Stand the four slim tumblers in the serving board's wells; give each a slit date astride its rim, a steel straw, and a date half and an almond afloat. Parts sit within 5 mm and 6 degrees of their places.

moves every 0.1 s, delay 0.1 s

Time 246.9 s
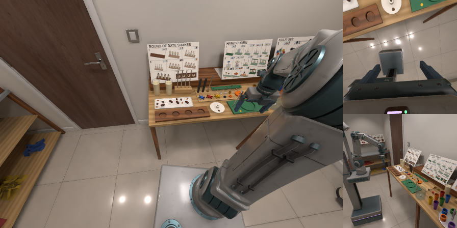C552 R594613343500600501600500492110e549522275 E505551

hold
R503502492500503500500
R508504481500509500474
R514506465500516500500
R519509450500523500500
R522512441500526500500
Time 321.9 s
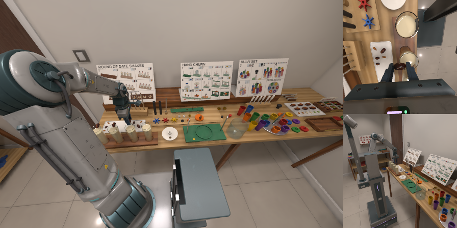C547 R434643366500600500508500400034e435532296 E405547

hold
R500505499
R501510499
R501510500
R500508500
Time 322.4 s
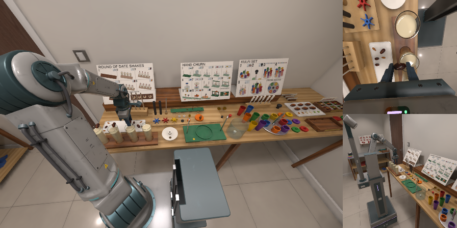C547 R435645366500600500508500400034e434532296 E405547

R500508500
R500507500
R500504500
R500501499500500500507
hold
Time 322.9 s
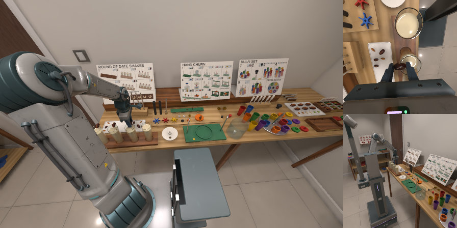C547 R435648366500600500508500400034e433533298 E405547

hold
hold
R500500500
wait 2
R500494500
R500486501
R500478506500496500500
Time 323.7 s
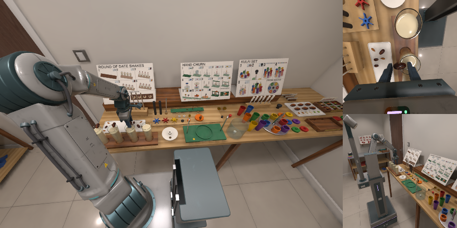C547 R435647366500600500508500400041e433533298 E405547

R500475515500491500503
R501482531500484500500
R502495543500478500500
R502520540499475500500
R501542529500474500500
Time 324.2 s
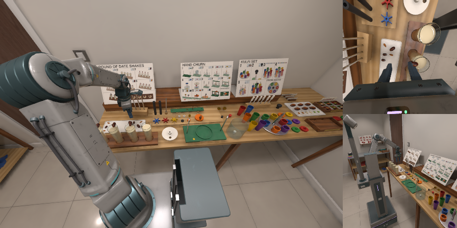C547 R435639380500600500535500406044e434535302 E405547

R500554517500474500500
R500557511501476500500
R500554507501483500500
R500548504501491500500
R500536502500496500500
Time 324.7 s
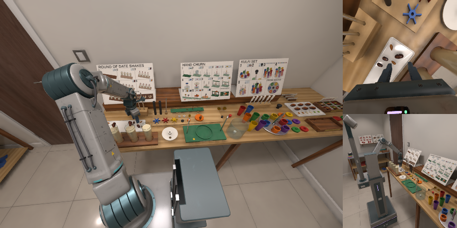C547 R435667388500600500568500427044e431548322 E405547

R500523502
R500510501
R500503500
hold
hold
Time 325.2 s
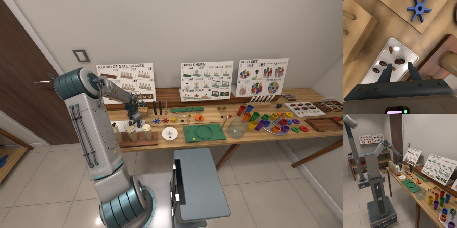C547 R435676389500600500569499428044e430554328 E405547

R500506500
R501513500
R501515500
R500513500
R500510500
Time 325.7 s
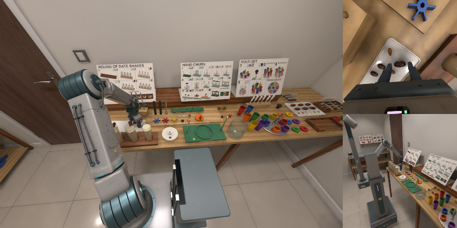C547 R436681389500600500569499428044e430557330 E405547

R500507500
R500503500
R500501500501500501497
R500500500501500501496
R500500500500500500500
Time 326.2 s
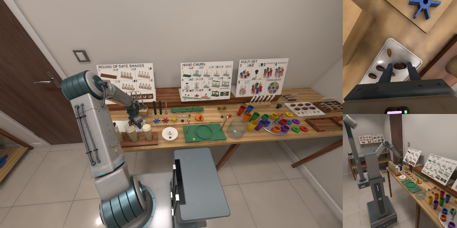C547 R436683389500600500569500428040e430558332 E405547

R500499500500500500497
hold
R500500500500500500497
hold
hold
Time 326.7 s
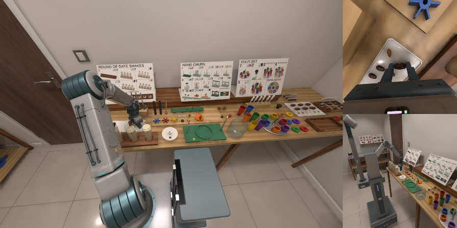C547 R435683389500600500569500428035e430558332 E405547

R500500500500500500497
hold
R500500499
hold
R500500500
R500498500
R501488500
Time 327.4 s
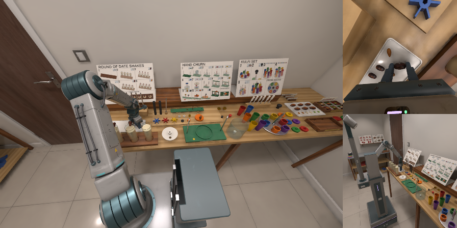C547 R435683389500600500569500428033e430558331 E405547

R502477500500496500500
R506472499500483500500
R511472499500470500500
R514472499499462500500
R515472498499460500500
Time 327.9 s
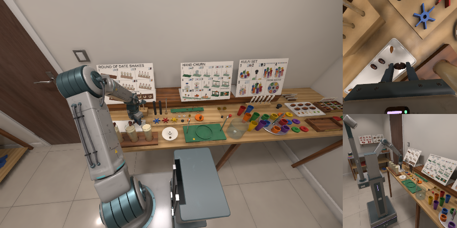C547 R438672389500600501584501446033e434551327 E405547

R515472497500460500500
R515473496500460500500
R515473496500460500500
R515473495499460500500
R516474493499460500500
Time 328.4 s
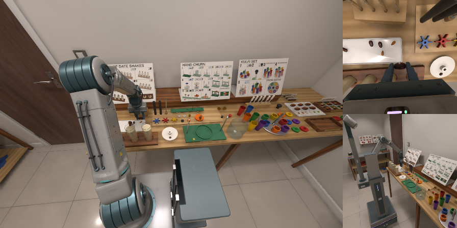C547 R446658387500600501598500518033e447542320 E405547

R516475491500460500500
R516476488500460500500
R516478485499460500500
R515482482499459500500
R514487478500460500500
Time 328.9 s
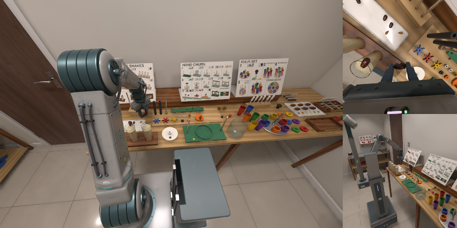C547 R455644382500600500560500580033e457534310 E405547

R511494475500462500500
R508501475500465500500
R504504481499473500500
R502503487499482500500
R501502494500491500500
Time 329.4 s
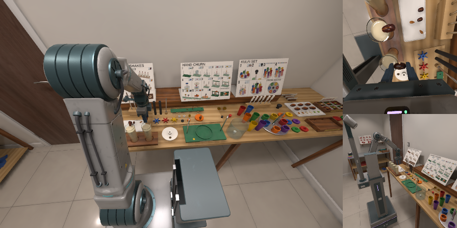C547 R460642370500600500500500600033e462529301 E405547

hold
R500500500
hold
R500501500
R500505501
R499509501
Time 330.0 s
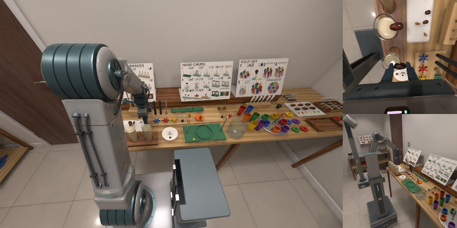C547 R460642369500600500492500600033e463529300 E405547

R499509501
R500508500
R500508500e504502505
R500507500
R500504500
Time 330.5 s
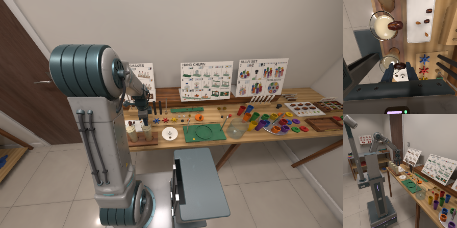C547 R460647369500600500492500600033e463530303 E405547

R500501500500500500508
hold
R500501500
hold
hold
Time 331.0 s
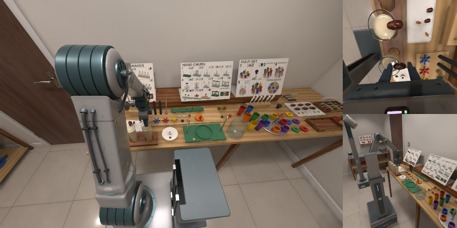C547 R460648369500600500492500600041e463530303 E405547

hold
R500493500
R499485502500501500500
R497479511500505500500
R493477523500510500483
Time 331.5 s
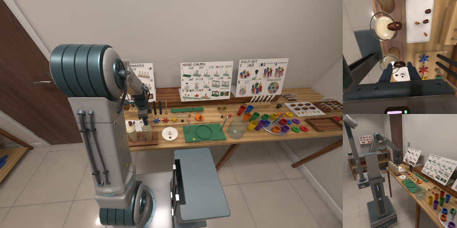C547 R460644370500600500493500600041e463530302 E405547

R489476538500517500500
R485475549500522500500
R483474553500524500500
R484474554500524500500
R484474554500525500500
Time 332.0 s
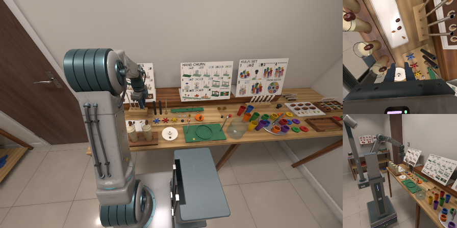C547 R453630392500600500528500596024e460534311 E405547

R484475554500525500500
R484476552501523500500
R486478547501521500500
R489484535501515500500
R493490522500510500500
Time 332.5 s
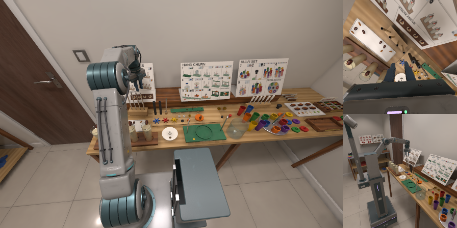C547 R445617419500600500565500576024e453549330 E405547

R497495510500505500500
hold
hold
R500500500
R500501500
R500508501
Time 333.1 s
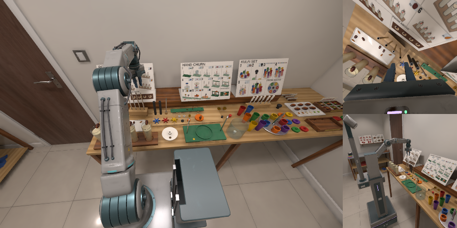C547 R443616423500600500570500572024e452555335 E405547

R500516501
R500521501
R500521501
R500521501
R500521501
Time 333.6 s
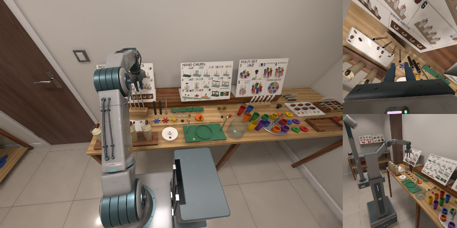C547 R443625423500600500570500572024e451556336 E405547

R500521501
R499519500
R499517499
R500515500
R501509500
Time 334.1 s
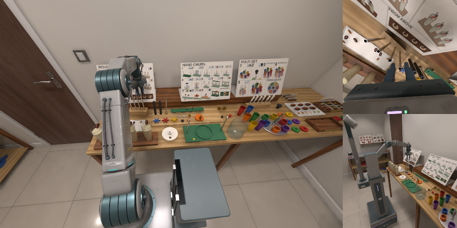C547 R443635424500600500570500572024e451558338 E405547

R500503500501500500496
hold
R500499499500500500496
R500500500500500500496
R500500500500500500496
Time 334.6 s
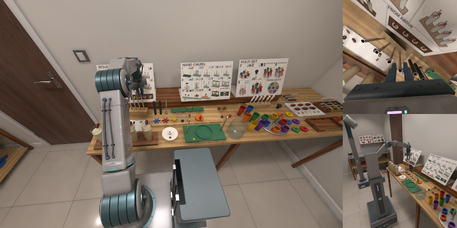C547 R443637424500600500570500572016e451558338 E405547

R500500500500500500496
R500500500500500500496
R500500500500500500497
R500500500500500500497
hold
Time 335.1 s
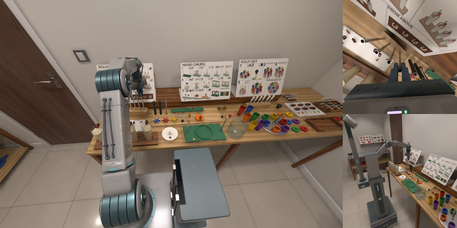C547 R443637424500600500570500572008e451558338 E405547

hold
hold
R500490500500500500497
R500479500500500500506
R500469499
R499465497500501500500
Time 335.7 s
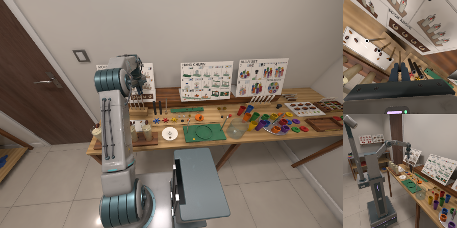C547 R443631424500600500570500572007e451558337 E405547

R491459489500503500500
R481455477500504500500
R471455466500506500500
R467460459500507500500
R464467455499508500500
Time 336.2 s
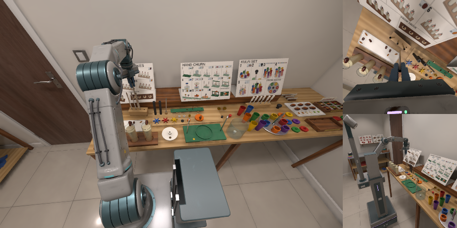C547 R434609413500600501575500566007e448547328 E405547

R463472453499508500500
R462477451499508500500
R460481450500508500500
R459486449500508500500
R459491449499507500500e500485467
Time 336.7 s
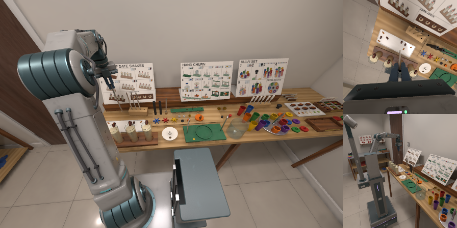C547 R414596387500600501584500555007e444534306 E405547

R458496449499507500500e501488471
R458499449500508500500
R459500450500508500500
R463499454500507500500
R472499466500505500500
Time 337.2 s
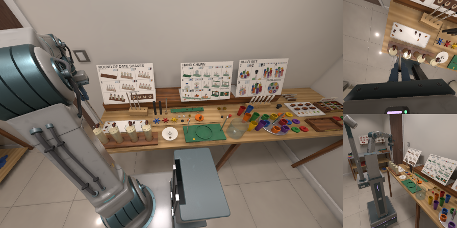C547 R392595360500600501591499542007e444527290 E405547

R482500478499503501500
R492500489499502501500
hold
hold
R500500501
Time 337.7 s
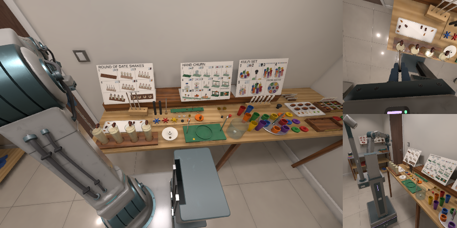C547 R385595351500600500592500538007e443526285 E405547

hold
hold
R500511500
R499524499
R499534499
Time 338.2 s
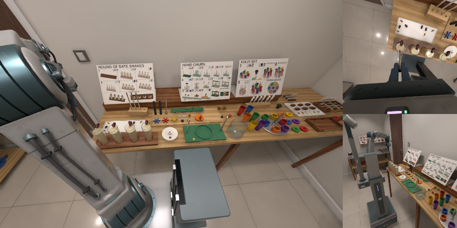C547 R385598351500600500592500538007e443526286 E405547

R499538499
R500541500
R500542500
R500541500
R500539499
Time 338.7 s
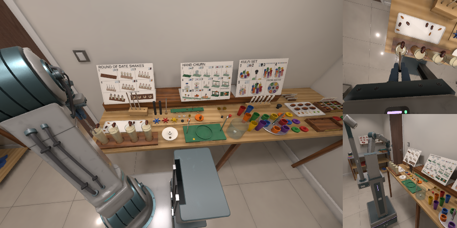C547 R385619351500600500592500538007e440528289 E405547

R500530499
R500520500
R501511500
R501507500
R500505500
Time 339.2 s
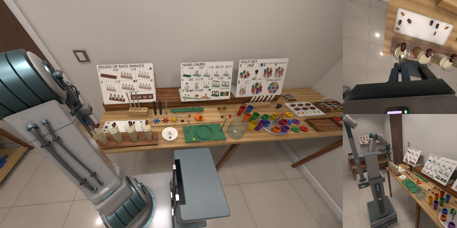C547 R385631351500600500592500538007e436530293 E405547

R500505500
hold
R500501500500499500513
hold
hold
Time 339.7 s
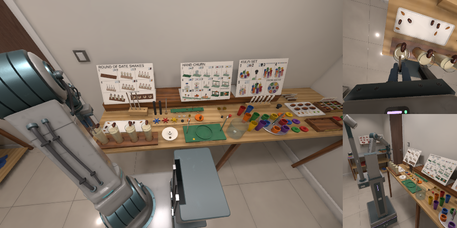C547 R385633351500600500592500539020e435531293 E405547

hold
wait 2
R500489500
R501478501
R506475508500499500500
R512478518500497500504
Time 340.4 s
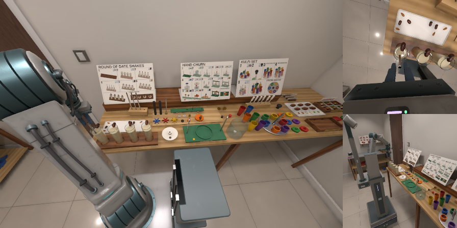C547 R385627351500600500592500539020e437530292 E405547

R522482533500495500500
R530485544500493500500
R535488550500491500500e507507524
R535490551500491500500e507510528
R535492552500491500500
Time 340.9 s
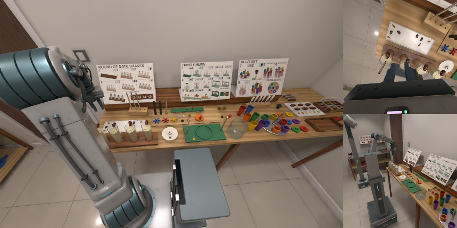C547 R397619369500600500587500548024e440531298 E405547

R535494552500491500500
R535496552500492500500
R536497552500492500500
R536499552501491499500
R535500551501491499500
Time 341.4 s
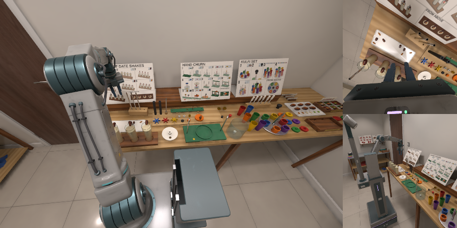C547 R418615400499600500578501563024e443539316 E405547

R533500549500492500500
R531500545500493500500
R524501534501494500500
R515501521501496500500
R506499509
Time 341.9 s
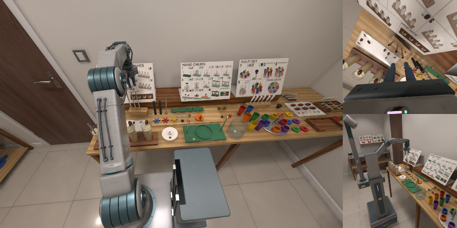C547 R434616422500600500568500573024e448555334 E405547

R501500503
hold
hold
R500508500
R500516500
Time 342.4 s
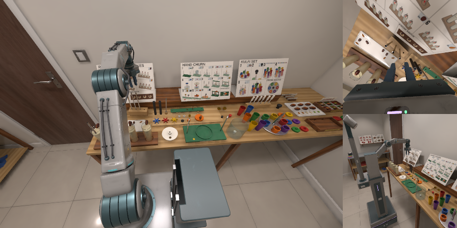C547 R434616424500600500568500574024e449557337 E405547

R500521500
R500521500
R500521500
R500521500
R500520499
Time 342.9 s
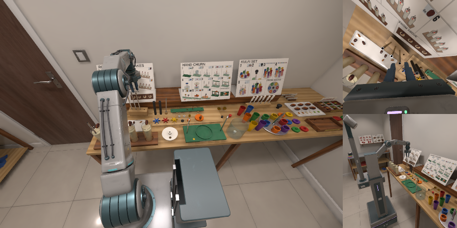C547 R435627424500600500568500573024e448558338 E405547

R500519499
R500517500
R500515500
R500509500
R500503500500500500496
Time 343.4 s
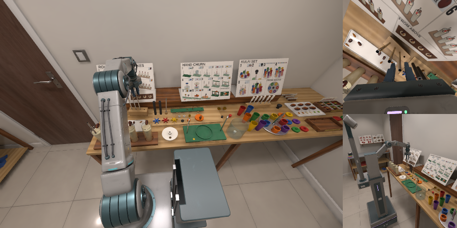C547 R435636424500600500568500573024e448560339 E405547

hold
R500500500500500500496
hold
R500499500500500500496
hold
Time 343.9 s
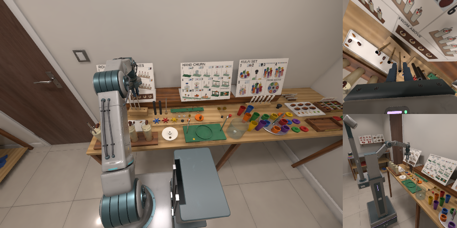C547 R434637424500600500568500573012e448560339 E405547

R500500499500500500497
hold
R500500500500500500497
hold
hold
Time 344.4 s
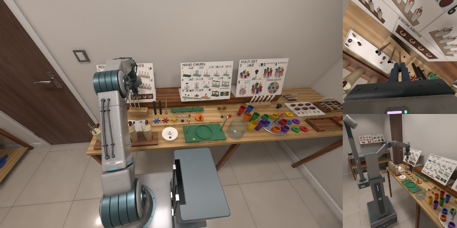C547 R434637424500600500568500573007e448560339 E405547

hold
R500490500
R500479500
R500471500
R499468497
R494463487500503500500
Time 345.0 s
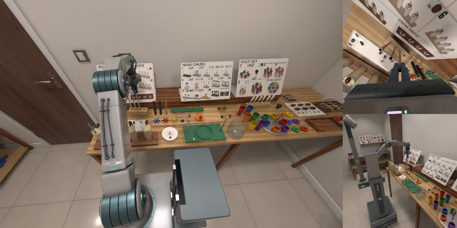C547 R434629424500600500568500573007e448559338 E405547

R488459473500506500500
R482461459500509500500
R479466450500511500500
R478470447500512500500
R478472445499512500500
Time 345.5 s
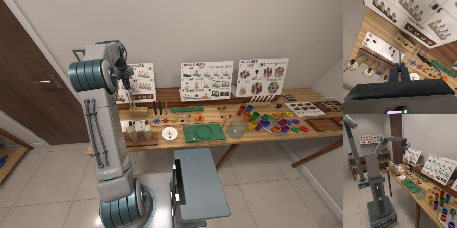C547 R428610408500600501576500565007e446543322 E405547

R479473445499513500500
R479475444499513500500
R479477443500512500500
R480481442500512500500
R482487442499512500500
